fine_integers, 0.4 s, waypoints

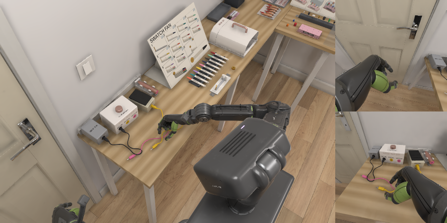R 430 -244 70, 10 59 -80, 99 -16 0, 17, tips 15 25 125, 15 69 125, 7 43 75, -10 40 66, -22 39 60. L 460 220 184, 28 -53 -80, -88 -48 0, 17, tips 15 -24 124, 15 -69 126, 6 -44 74, -10 -40 66, -21 -39 59. Base. Camera 38 284 1119, 35 -49 -80, -81 -59 1
42986,-24369,6972,-20116,-17184,-6745,1664,1519,2472,12459,1488,6928,12502,660,4344,7468,-1005,4048,6570,-2155,3869,5951,45958,22032,18372,23247,-13830,7734,1694,1526,-2422,12428,1541,-6879,12576,583,-4353,7412,-1024,-3996,6585,-2128,-3916,5923,0,0,0

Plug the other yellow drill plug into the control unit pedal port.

44632,-20811,1264,-19958,-17332,-6711,1716,1524,2458,12379,1470,6915,12497,656,4344,7477,-1015,3978,6560,-2111,3876,5936,45937,22070,18376,23244,-13826,7734,1711,1538,-2404,12430,1523,-6884,12573,570,-4353,7422,-1036,-4012,6544,-2152,-3917,5856,-3,-7,0
